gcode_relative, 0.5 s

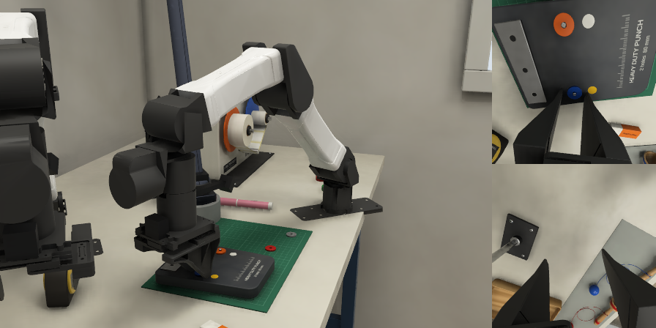R 399 -297 877, -5 0 -100, 5 100 -1, 75. L 265 -70 784, 0 -1 -100, 87 50 0, 31. Camera 971 -263 1184, -89 34 -30, 36 93 0

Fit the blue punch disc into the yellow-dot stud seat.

T2 G91 G1 X0.2 Y18.0 Z48.8 A-1.3 B-0.9 C0.1 S30.9
